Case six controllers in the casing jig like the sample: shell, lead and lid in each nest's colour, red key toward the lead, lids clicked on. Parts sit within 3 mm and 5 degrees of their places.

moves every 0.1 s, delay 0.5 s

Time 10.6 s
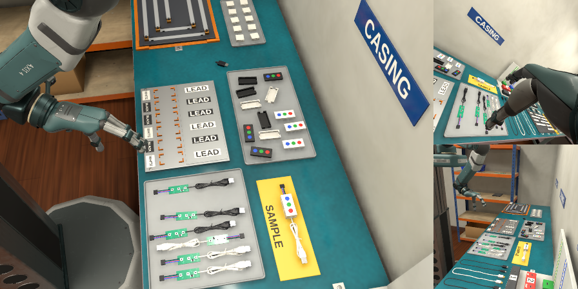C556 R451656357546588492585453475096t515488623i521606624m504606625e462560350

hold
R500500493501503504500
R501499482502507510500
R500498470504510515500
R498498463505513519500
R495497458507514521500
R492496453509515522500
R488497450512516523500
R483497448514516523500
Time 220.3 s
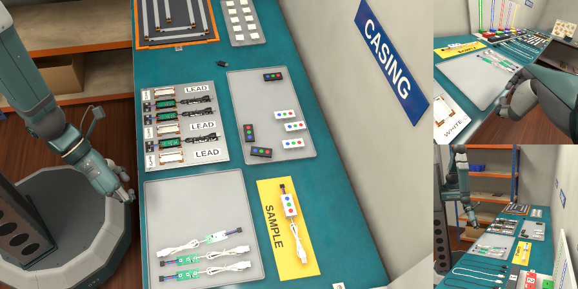C556 R445697351542589519540501408011t518528606i517566608m507543574e396565376

hold
hold
hold
hold
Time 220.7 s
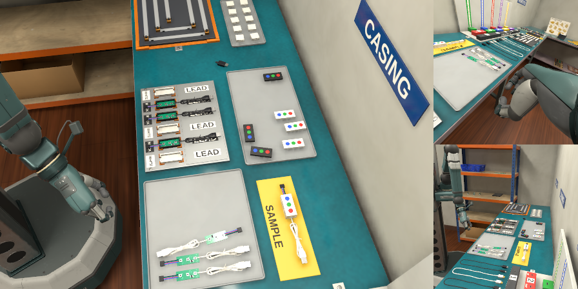C556 R438697345543588518538501408011t518528606i517566608m507543574e389565370

hold
hold
hold
R512500492 B500500500
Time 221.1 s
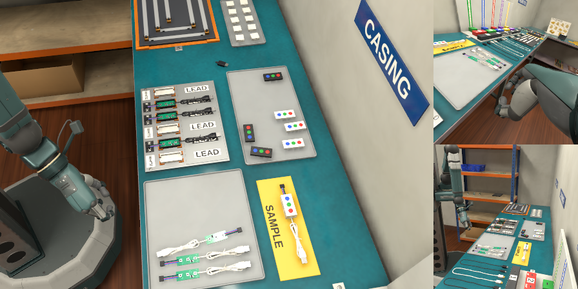C556 R438697345543589518538500408011t518528606i517566608m507543574e389565370

R525500483
R538500475500499500500
R546500469
R548500467
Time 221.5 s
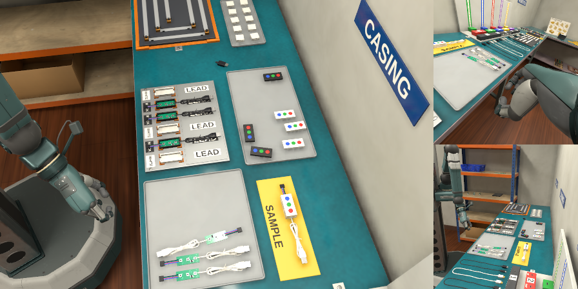C556 R438697345543589518538500408011t518528606i517566608m507543574e389565370

R546499467
R538499473499499500500
R529499479
R515499488
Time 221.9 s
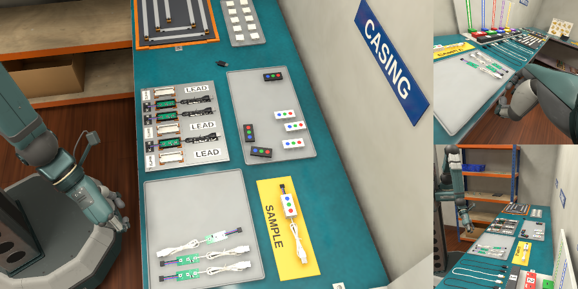C556 R454697335542589519539501408011t518528606i517566608m507543574e392569368

R504500496
hold
hold
hold
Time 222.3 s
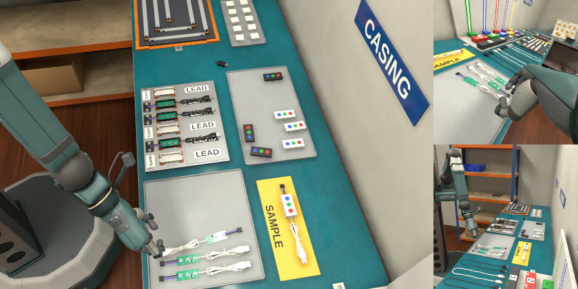C556 R471697324542589519540500408011t518528606i517566608m507543574e397576366

hold
hold
R501510499
R502521499
R502527498
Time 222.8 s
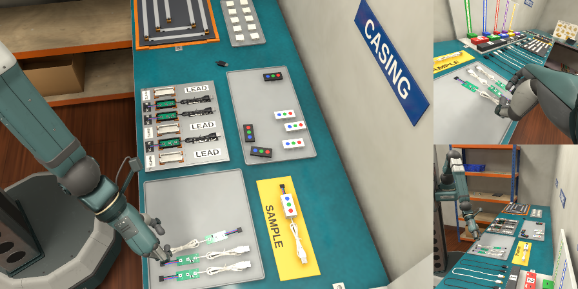C556 R472697323542589518540500408011t518528606i517566608m507543574e397577366

R502527498
R501521499
R500514500
R500507500
hold
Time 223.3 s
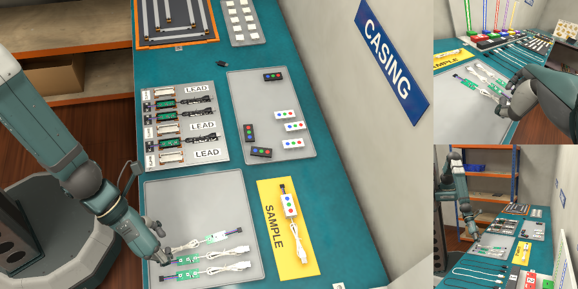C556 R473703323542589518540500408011t518528606i517566608m507543574e400583364

R499500503
R498500506500499500500
R498500507
R498499506
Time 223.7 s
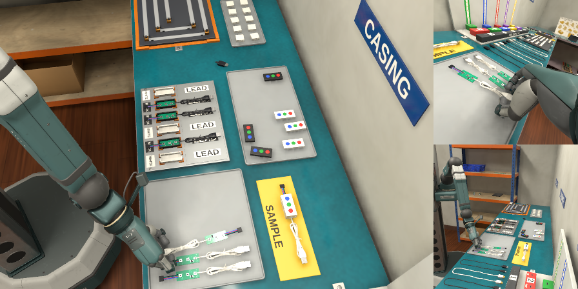C556 R473711322542589518540500408011t518528606i517566608m507543574e402589362

R499497503
R501495499
R501491498
R500488499
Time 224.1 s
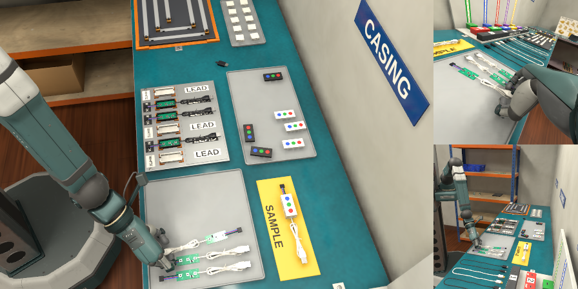C556 R473711324542589519541500409011t518528606i517566608m507543574e402588363

R500487500
R500488500
R500493501
hold
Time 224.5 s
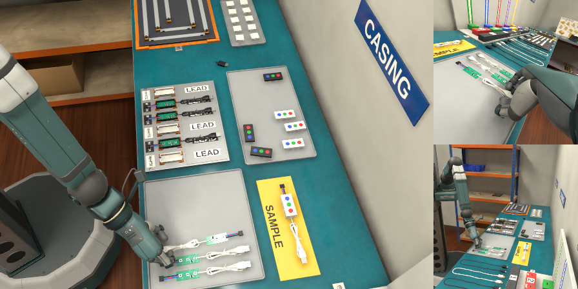C556 R472710325542589519541500409011t518528606i517566608m507543574e401586363

hold
R500500500
hold
hold
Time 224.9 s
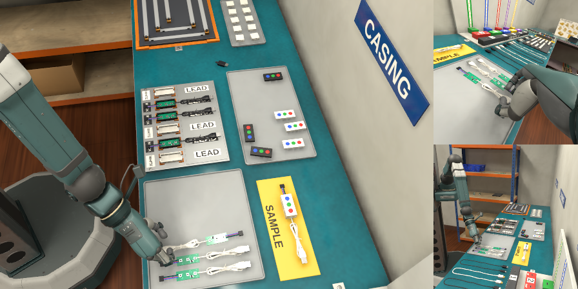C556 R472704324542589519541500409011t518528606i517566608m507543574e400582364

hold
R501509498
R501518497
R501519497
R500514499
R499508500
R500505500
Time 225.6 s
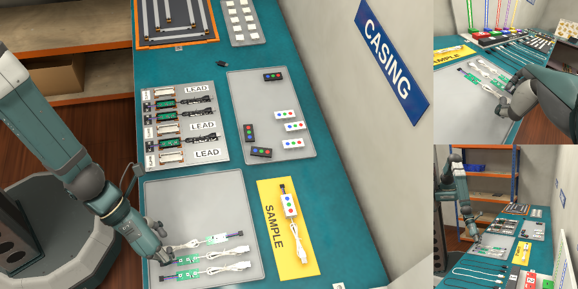C556 R472704324542589519541500409011t518528606i517566608m507543574e400584364

hold
hold
hold
Rt500505500i501496500
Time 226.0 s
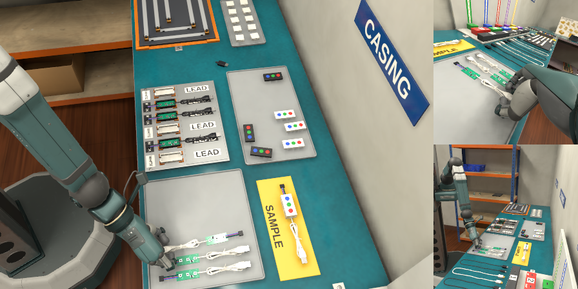C556 R473712324542589519541500409011t518528606i517566608m507543574e402589362

hold
Ri500496500
Ri500497500
Rt499502500
Rt500499500i499500500
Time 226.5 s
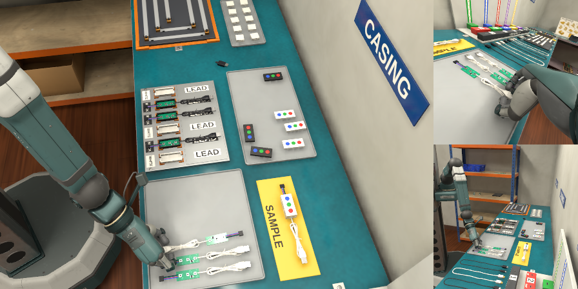C556 R473712324542589518541499409011t518528606i518565607m507543574e402589362

Rt500501499i500497499
Rt500505497i501493497m500500498
Rt501509495i502490495m500500497
Rt501509496m500500497
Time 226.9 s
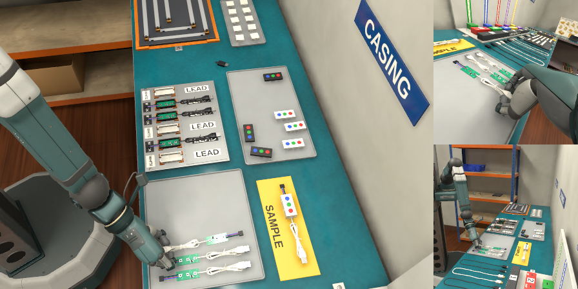C556 R473712323542589518541499409005t518532606i518561607m507543574e402589362

Ri502490496m500500497
Rt500509496m500500497
Ri502489495m500500497
R500502501m500500497
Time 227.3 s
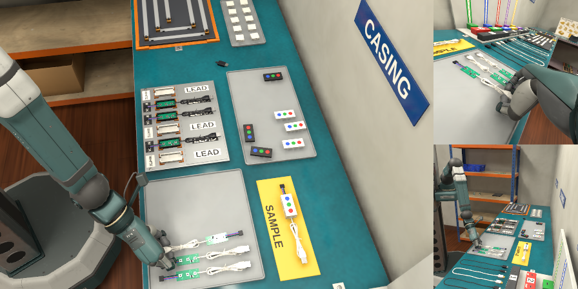C556 R473712323542589518541499409003t518533606i518560607m507543572e402589362

R500500501
R500498502m500500497
R501495501t500508496i501491496m500500497
R501491500t499504498i499495497
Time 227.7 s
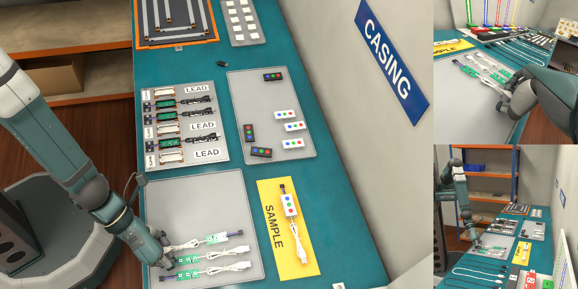C556 R473712323542589518541499409003t519534606i519560608m507543569e402589362

R500489500t499502499i499496498m500501498
R500487501m500502499
R500489501i501497498m500501500
R500494500t500502499m500500502
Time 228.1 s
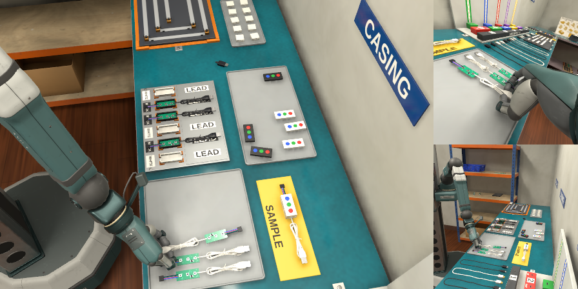C556 R473712324542589518541500409003t519533606i519559608m507543565e402588363

hold
Rm500500502
hold
hold
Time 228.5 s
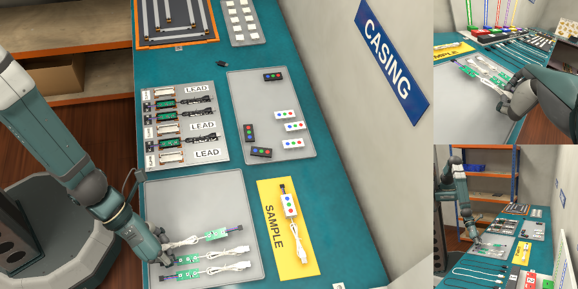C556 R473706324542589518541500409004t518533606i518559608m507545563e400584364

R495485499499499502500
R490470497498496506500
R485458494496488516500
R481454492494479524500
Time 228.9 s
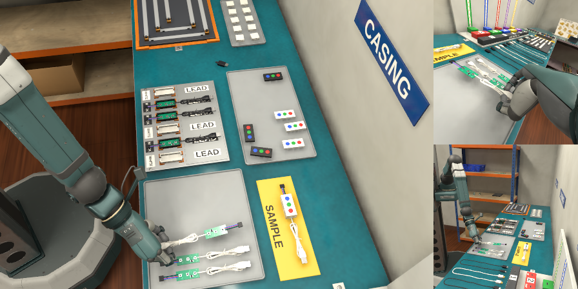C556 R473706324542589519541500409004t518533606i519559608m507544565e400584364

R472461489494474528500t500503498i500496498m500500499
R462473487496473528500t500504498m500500498
R456485484499471527500i501495497
R454493483501470526500t500505498i501494497
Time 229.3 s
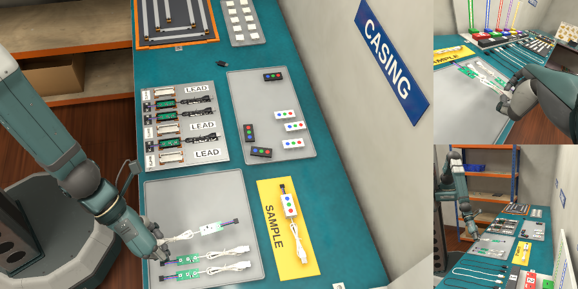C556 R468695322530594518548502412004t518533606i519559608m507544566e395574366

R454497483503469524500t500506497i501493496m500501499
R453498482506468522500
R453499482509467520500
R454500483511467517500
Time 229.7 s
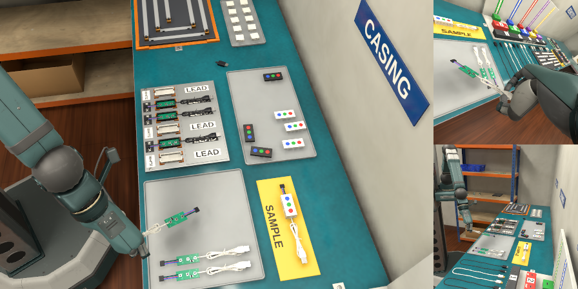C556 R452683316484598514574521437004t518533606i518560608m507544564e387565366

R454501483513467515500
R454502483516466512500
R454502484518466509500
R454503485520467506500
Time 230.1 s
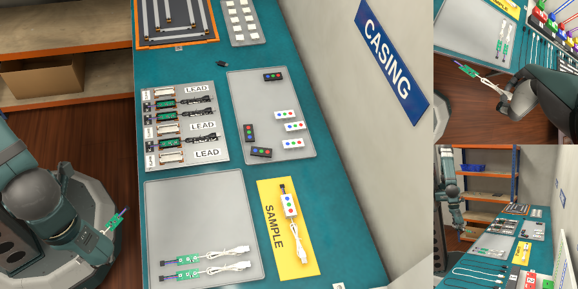C556 R431681309449586504584550478004t518533606i518559608m507545563e383567360

R455503486522468503500
R455504487524469500500
R455506487525470497500
R456509488526471493500
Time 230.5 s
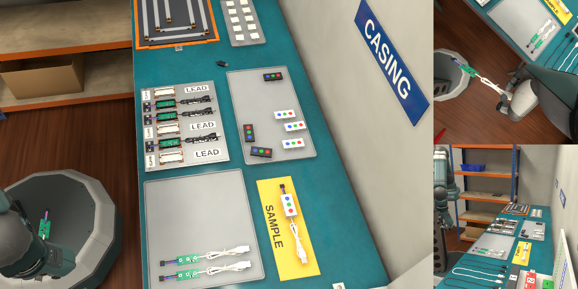C556 R408681300435576491568563537004t518533606i518559608m507545563e380573351

R460518490526473490500
R465527491526476488500
R473529493519483489500
R481525496511491492500
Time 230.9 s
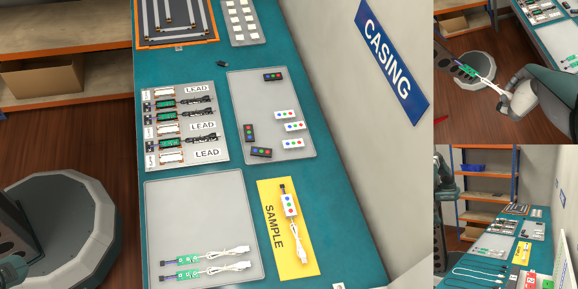C556 R390683294440579489545545577004t518533606i518559608m507545563e374582341

R490514499505496496500t500505498i501494497
Rt500502499i501496498
Ri500497498m500499501
hold
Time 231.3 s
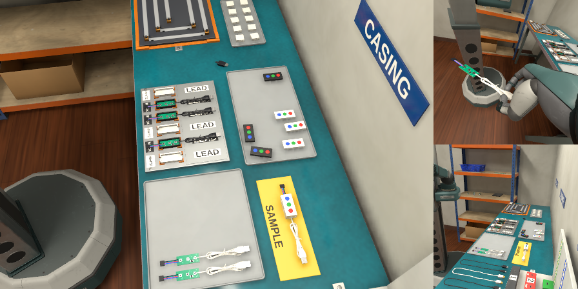C556 R374693290457590501518508598004t518533606i518559608m507545563e367598331

Rm500499502
hold
Ri501496498 B502500501
B508500505
